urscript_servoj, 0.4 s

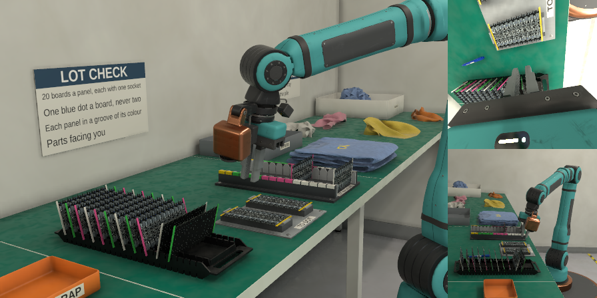R joints -70 -14 118 -9 70 -36, 249 430 139, 17 5 -98, -93 -31 -18, 14. Camera -524 1111 407, 77 -61 -20, -63 -78 -3
servoj([-1.2273, -0.2442, 2.0588, -0.1565, 1.2219, -0.6208])
rq_move(224)

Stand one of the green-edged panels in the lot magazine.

servoj([-1.3538, -0.0715, 1.9087, -0.2146, 1.1895, -0.4699])
